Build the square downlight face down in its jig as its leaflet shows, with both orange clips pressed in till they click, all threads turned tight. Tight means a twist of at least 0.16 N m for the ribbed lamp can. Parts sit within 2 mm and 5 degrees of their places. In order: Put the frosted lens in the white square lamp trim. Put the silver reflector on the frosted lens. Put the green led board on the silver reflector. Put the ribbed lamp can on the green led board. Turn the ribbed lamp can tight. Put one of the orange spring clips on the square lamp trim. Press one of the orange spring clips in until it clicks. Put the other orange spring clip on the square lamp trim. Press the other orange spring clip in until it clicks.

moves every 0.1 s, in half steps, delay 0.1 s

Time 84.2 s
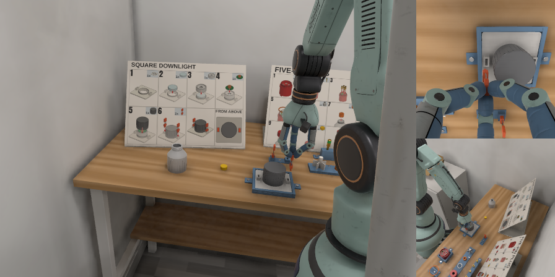C525 R565601435500600500422500563003t500492646i509506646m492505646e563468382

R500524500
R500512500i485490490
hold
R500502500
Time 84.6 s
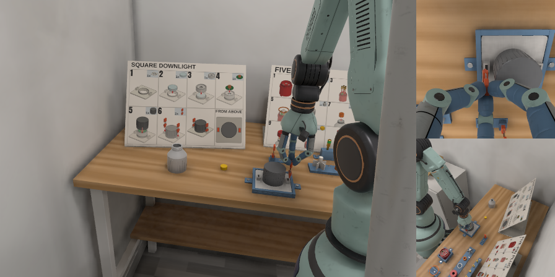C525 R565604435500600500422500563003t500492646i509506646m492505646e563469386

hold
R500500500
R498500500
R497502497
R497504497
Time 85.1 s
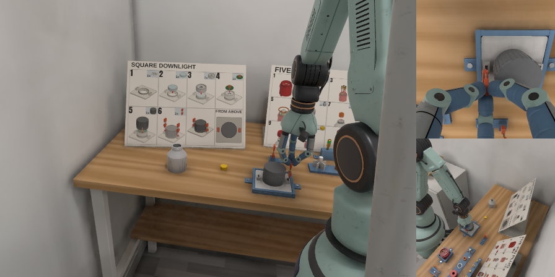C525 R565604435500600500422500563003t500492646i509506646m492505646e563469386

R498506500
R498506500
R498506500
R500506500
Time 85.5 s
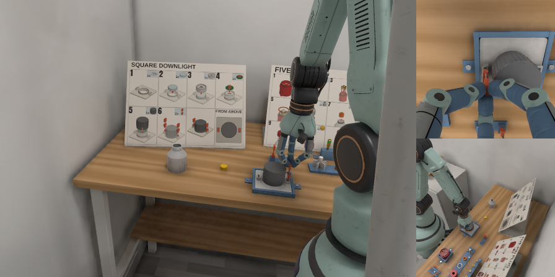C525 R564605435500600500422500563003t500492646i509506646m492505646e563470387

R500506500
R500506500
R500506500
hold
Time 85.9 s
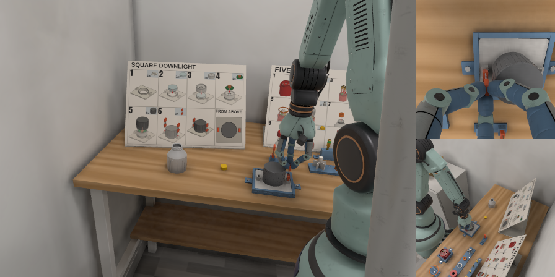C525 R564607435500600500422500563003t500492646i509506646m492505646e562470389

R500502500
hold
hold
Rt500509495i489492493m510493494
Rt500503498i496497498m503498498
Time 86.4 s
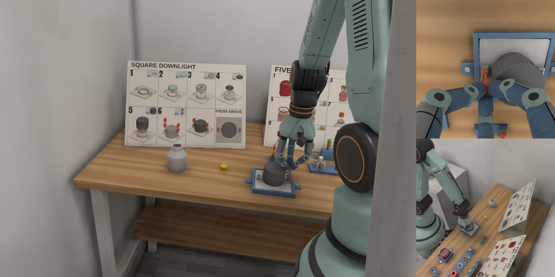C525 R564607435500600500422500563003t500492646i509506646m491505646e562470389

Rt500499500i501501500m499501500
Rt500497500i503502500m498502500
Rt500497500i504502500m497502500
hold
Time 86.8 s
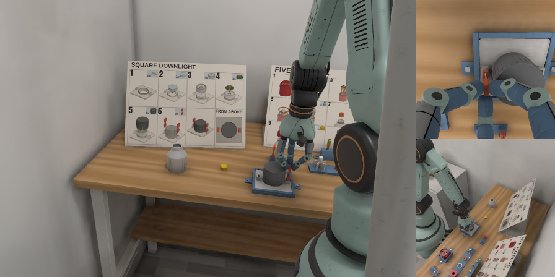C525 R564607435500600500422500563008t500489647i511507646m490506646e562470389

Rm499501500
Ri503502501
hold
R500494500i503502501
R500488498
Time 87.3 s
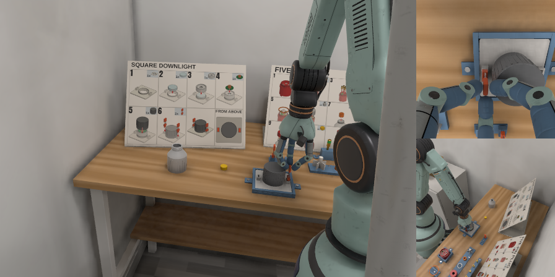C525 R564607435500600500422500563012t500487647i512508646m488507646e562470388

R499484496t500498500i500500501
R499486494m499500500
R499492496t500498500i499499500
hold
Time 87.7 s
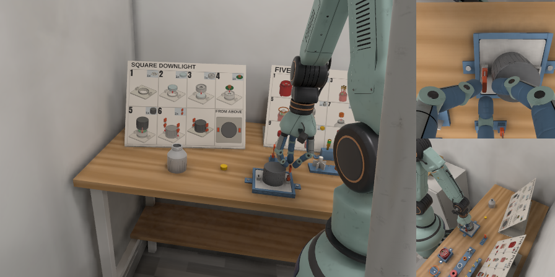C525 R564604434500600500422500563014t500486647i514508647m488507646e563469385

Rt500499500
hold
Rt500505500i496498500m503498501
R502500500
Rt500505500i496498500m504498500
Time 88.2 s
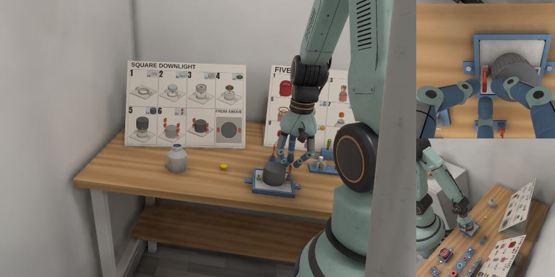C525 R564604434500600500422500563011t500487647i512507647m488507647e563469385

R502500502t500505500i496497500m505497500
Rt500505500i496497500m505497500
R500500500t500505500i496497500m505497500
Ri495497500
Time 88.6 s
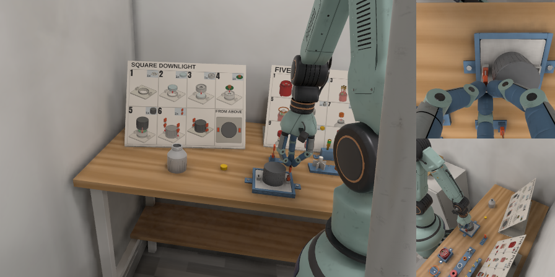C525 R564604434500600500422500563001t500492647i508505647m492504647e563469385

R500504500t500505498i494497497m506496497
R500510500500498500500t500506497i494496496m507496496
R500514500500494500500
R500518498498492500500t500506497i494496497
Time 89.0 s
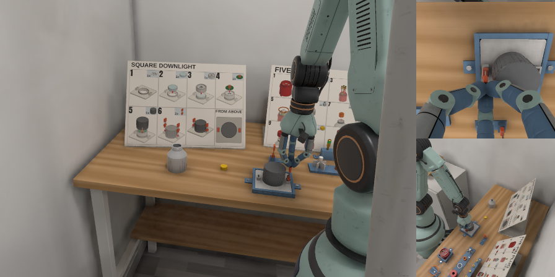C525 R564605434500600501422500562000t500493648i507504647m494503647e563469386

R501522496498494500500
R499524496t500511494i487493492m511493494
R499524496t500522486i474485479m524486482
R499524494t500532476i464480464m534480468
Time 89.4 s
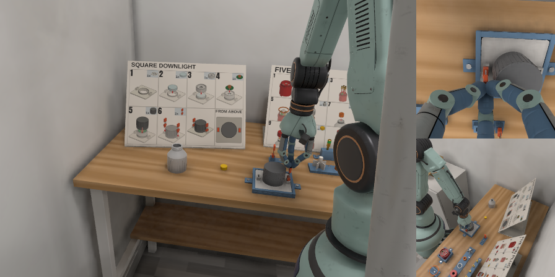C525 R564605435500600501420499560000t500493647i507503647m495503645e563470387

Rt500532476i463479463m535480467
hold
Rm534480468
hold
Rt500530477i464479464m533480469
R499512494t500521485i473484476m524485480
R499502494t500502495i493496492m504497495
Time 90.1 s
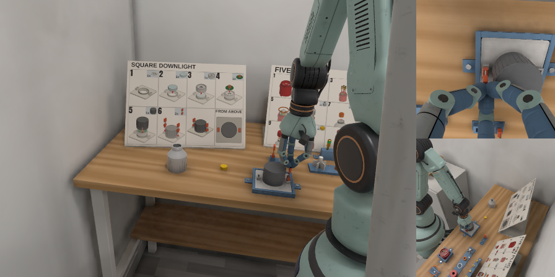C525 R564606435500600501420500560000t500495646i506504647m497503644e563470387

R499490494t500488500i508504499m489505502
R501478496t500487500i510506500m488506502
R500476502
R498482510t500495501m494504502
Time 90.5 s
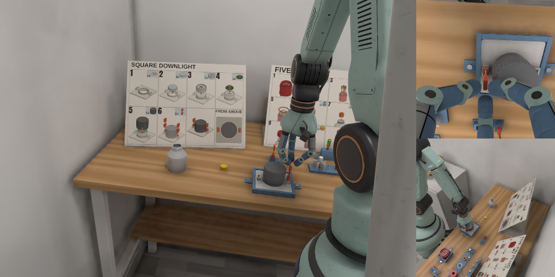C525 R564603434500600500420500559014t500484646i513507645m488507645e563469384

R498488528
R497492547500502500500
R495496567
R491498582500504500500
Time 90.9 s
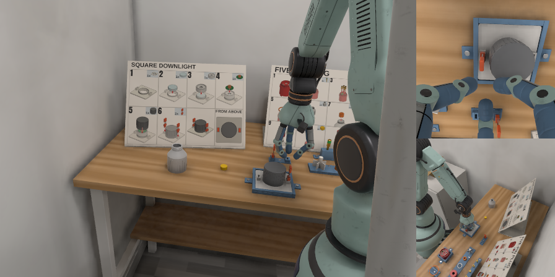C525 R563600443500600500420500560022t500481647i516510646m484509647e563470388

R492500588500504500500
R492500587500504500500
R494500579
R495502569502502500500
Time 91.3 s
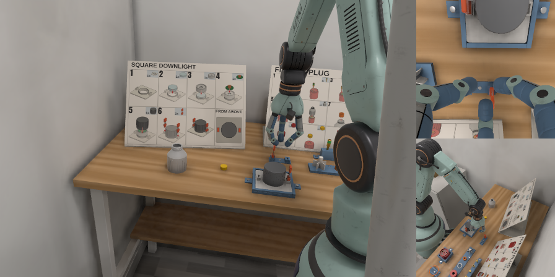C525 R562600462500600499422501562022t500481647i516510646m484509647e562475401

R496504554502502500500
R495504540
R496506526
R499506512
